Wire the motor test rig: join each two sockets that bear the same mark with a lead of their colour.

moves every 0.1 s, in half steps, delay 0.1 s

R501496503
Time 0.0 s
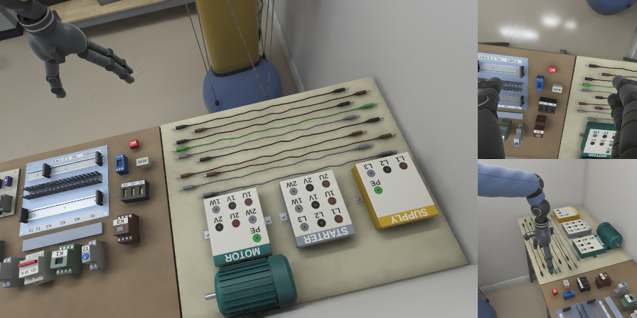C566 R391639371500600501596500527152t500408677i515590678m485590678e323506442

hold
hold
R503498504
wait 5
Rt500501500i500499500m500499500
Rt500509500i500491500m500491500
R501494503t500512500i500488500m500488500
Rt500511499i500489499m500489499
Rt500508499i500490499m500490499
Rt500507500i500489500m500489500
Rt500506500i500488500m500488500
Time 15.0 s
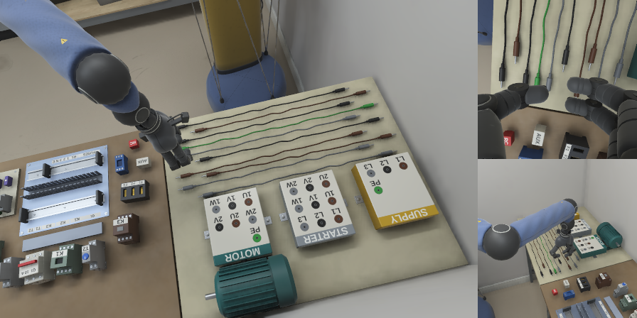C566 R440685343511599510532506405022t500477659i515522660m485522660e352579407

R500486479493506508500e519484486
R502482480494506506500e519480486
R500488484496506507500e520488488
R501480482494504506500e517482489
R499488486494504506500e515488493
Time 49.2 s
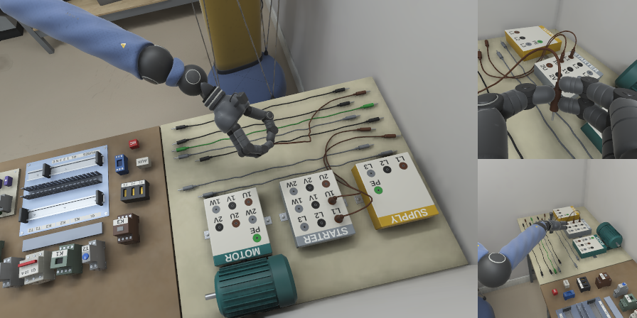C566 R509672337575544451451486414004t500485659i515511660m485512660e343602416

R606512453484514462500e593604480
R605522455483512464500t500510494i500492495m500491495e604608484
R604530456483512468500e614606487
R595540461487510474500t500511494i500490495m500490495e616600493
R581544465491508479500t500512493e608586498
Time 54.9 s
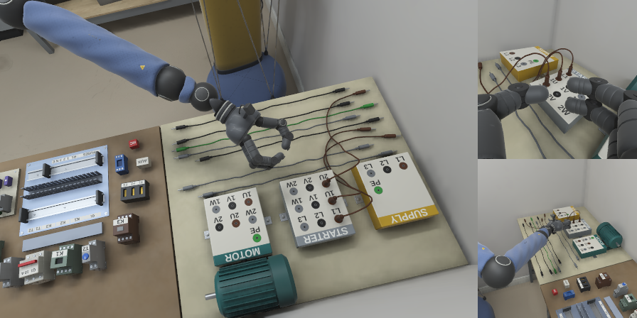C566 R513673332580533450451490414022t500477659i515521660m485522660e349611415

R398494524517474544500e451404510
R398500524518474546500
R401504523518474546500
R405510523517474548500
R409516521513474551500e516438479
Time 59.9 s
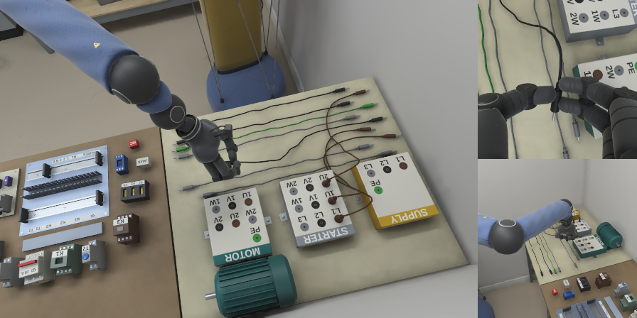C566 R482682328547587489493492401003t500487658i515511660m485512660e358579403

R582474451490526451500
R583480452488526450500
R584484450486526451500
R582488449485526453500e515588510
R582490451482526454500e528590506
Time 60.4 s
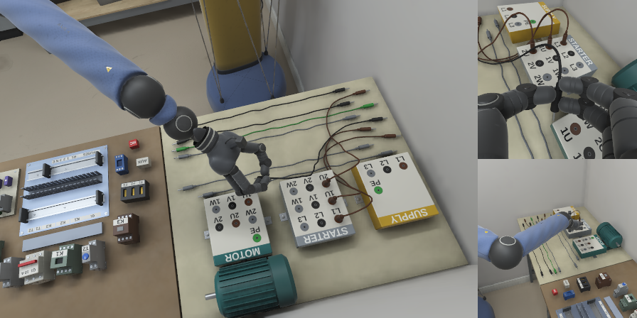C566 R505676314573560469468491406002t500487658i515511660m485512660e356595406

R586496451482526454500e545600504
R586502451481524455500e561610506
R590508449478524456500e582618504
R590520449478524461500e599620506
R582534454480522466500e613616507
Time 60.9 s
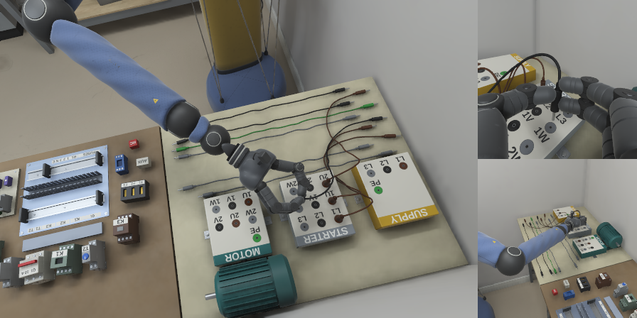C566 R527675299581524447447494416002t500487658i515511660m485512660e369618407

R570540459483520473500
R553544470487514482500e600592518
R536538481e574574523
R515524493
hold
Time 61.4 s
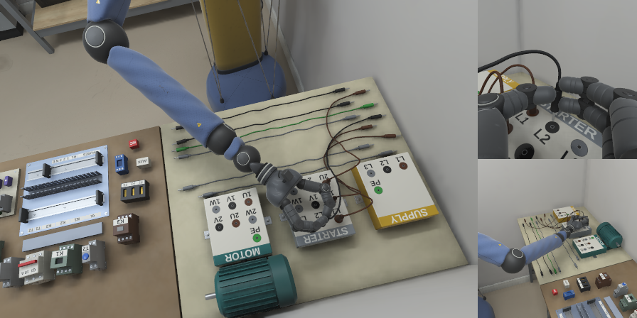C566 R541684290577506437437495422002t500487658i515511660m485512660e392641409

R501500503498502499500
hold
hold
hold
hold
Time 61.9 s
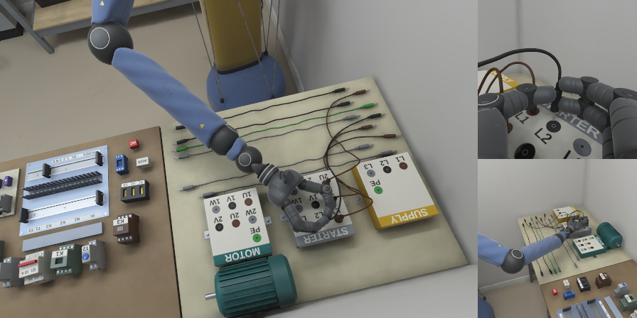C566 R542685290577505436437495423002t500487658i515511660m485512660e395643410

hold
hold
R501504503496500503500
R501510503494500506500
R501512503
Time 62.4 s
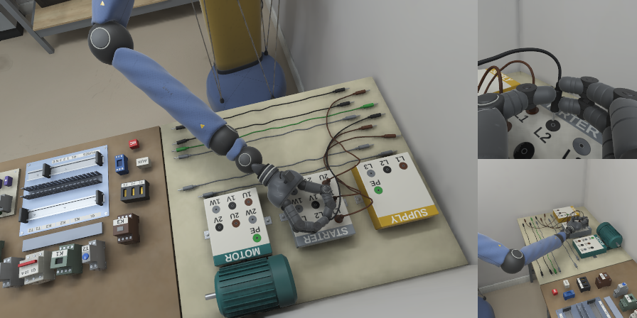C566 R542686290577505436437493423002t500487658i515511660m485512660e395643410

R502510501
R502508501
R504504502
R500504504
R497504505
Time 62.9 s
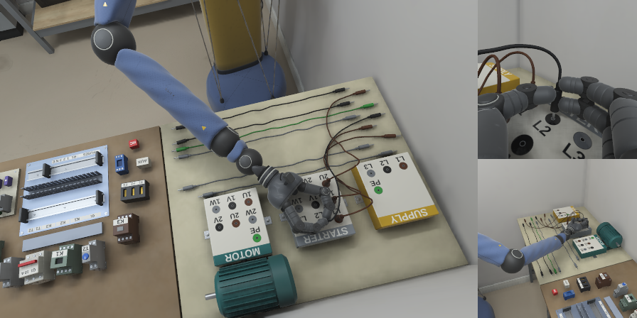C566 R542689290577505436437492423002t500487658i515511660m485512660e396644411

R497502505
hold
hold
R497504505
R496508507
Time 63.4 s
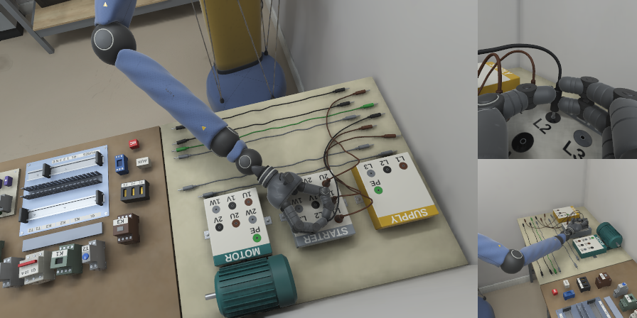C566 R542689290577505436437492423003t500486658i515511660m485512660e396645411

R496512507
R497514505
R497516505
R497516505
R497520505t500520487i500484491m500483490
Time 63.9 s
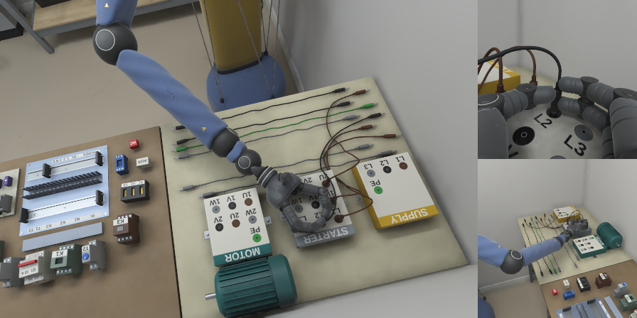C566 R541691290577504436437492423003t500486659i515511660m485512661e396646412

R497524505e509504500
R497526505
R498524504
hold
hold
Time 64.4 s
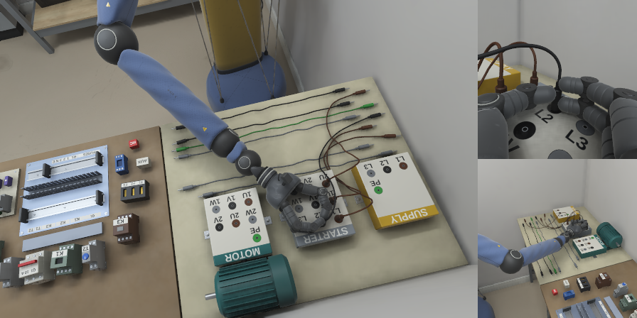C566 R541693291577504436437492423003t500486659i515511660m485512661e397646412

R498510504
R499498502t500513491i500490494m500489493
R499496502t500501496i500502498m500501497
Rt500492499i500510500m500509499
R501496503t500490500i500511501m500510500
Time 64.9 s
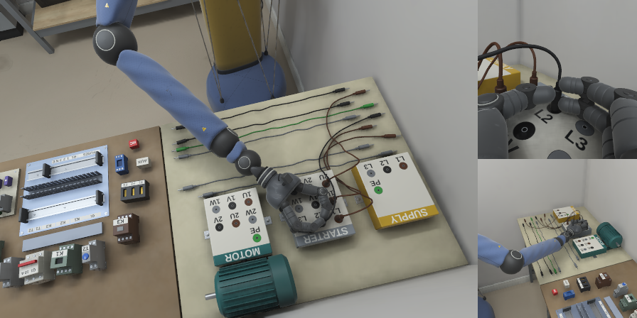C566 R541693290577505436437492423005t500485658i515512659m485513660e396646412

R497492505t500490501i500510502m500509501
R486484517t500496501i500504501m500504501
R468474530m500501500
R452450542499498502500t500501500e425472504
R444428549503496504500e403450502
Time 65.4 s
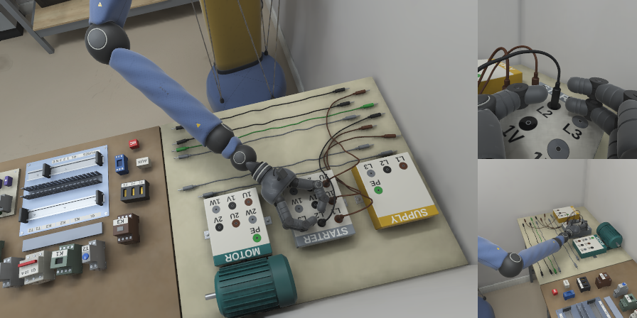C566 R536690294577506436436492423023t500476659i515522660m485522660e391645413

R433428557509490512500e391430499
R421442564514486521500e379414504
R415456567518482526500e384404507
R416472570519480528500e396402511
R414482569518478533500
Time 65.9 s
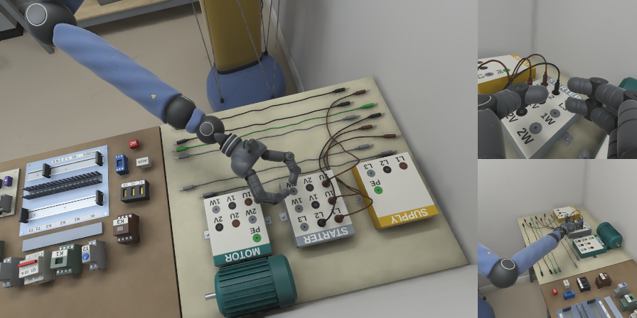C566 R517676310580523445445491417023t500477658i515522660m485522660e361626414

R412488568519478536500
R412494568519478536500
R414500569518478537500e449420511
R416502570517478539500e456422510
R415504567516480538500e467430507
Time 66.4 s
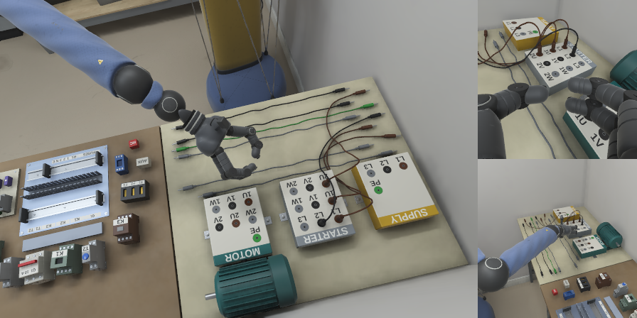C566 R493676328576554464463490407023t500477658i515522660m485522660e341605419

R417508568516480538500e477440504
R417510568515478540500
R417512568514478542500
R417518568513480543500
R418520567511480542500
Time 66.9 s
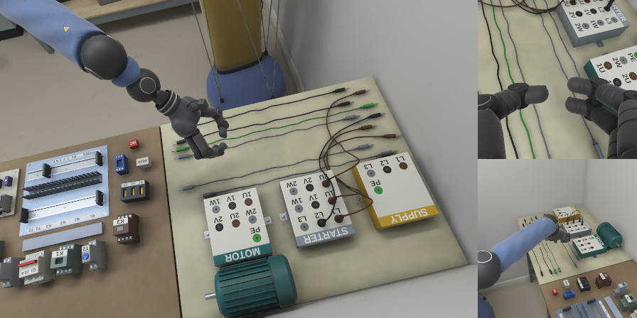C566 R470680346558580483483492402023t500477658i515522660m485522660e333590422

R420522568509480542500e509466487
R419528569508480543500e513468484
R421530569508480543500
R422538567506480542500
R425544566505480541500
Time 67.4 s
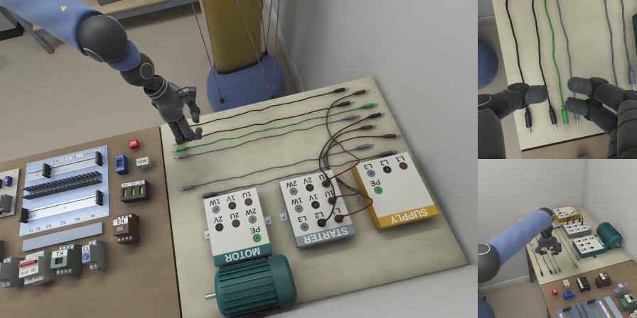C566 R448688364528596496502495400023t500477658i515522660m485522660e332582421

R431550560504482539500
R443550551502486533500e524504481
R459548537502490526500
R477540521500494516500
R492524511
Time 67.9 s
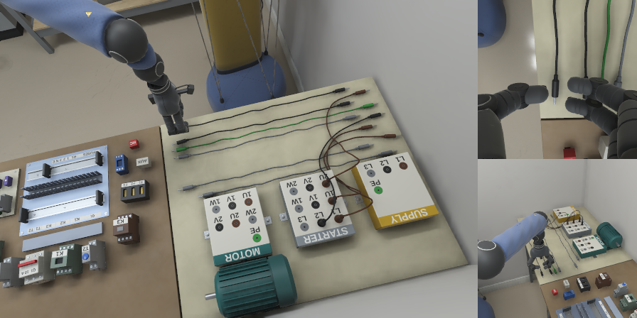C566 R432701376502600499516499401023t500477658i515522660m485522660e336582418

R497508505
R501498503
hold
hold
hold
R502504501m500499500
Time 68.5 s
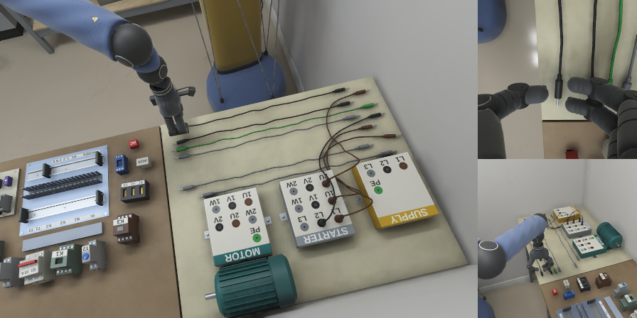C566 R432703377500600500517500401023t500477658i515522660m485522660e337584417

R502514501t500502499i500498499m500498499
R504522500t500503500i500497500m500496500
R504524500t500501500i500499500m500499500
R504522500t500502499i500498499m500498499
R502518501t500499500i500499500m500499500
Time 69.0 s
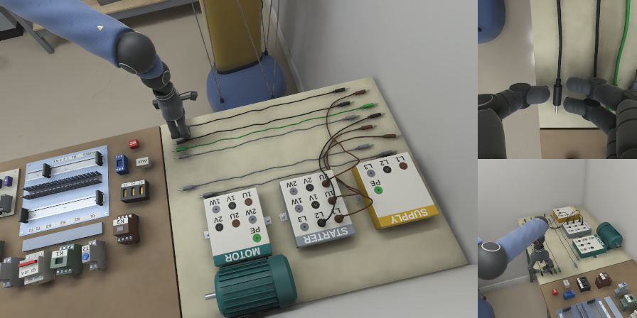C566 R432708377500600500517500401018t500479658i515520660m485519660e338586417

R501512503t500501499i500498499m500498499
R501508503t500502501i500498501m500499501
Rt500501500i500499500m500499500
R504500502t500501501i500499501
Rt500501500i500499500m500499500
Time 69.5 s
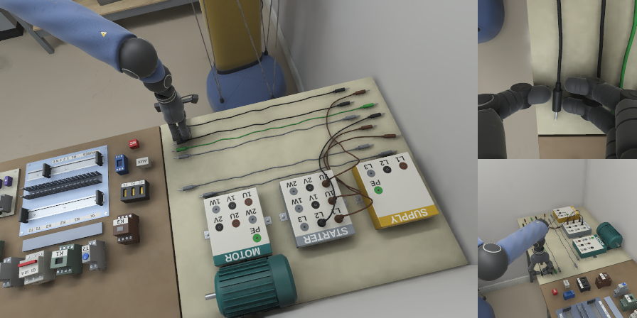C566 R432711376500600500517500401015t500480658i515518660m485518660e339588417

Rt500503499i500497499m500497499
R501498503t500505498i500496498m500496498
hold
Rt500503499i500497499m500497499
Rm500497500
Ri500498500
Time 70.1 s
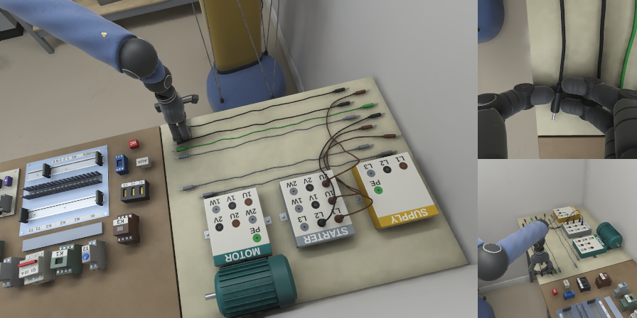C566 R432712376500600500517500401008t500484657i515514658m485515658e339588417

Rt500503499i500498500m500497500
Ri500497499m500497499
Rt500504499m500496499
R501496503i500497499
hold
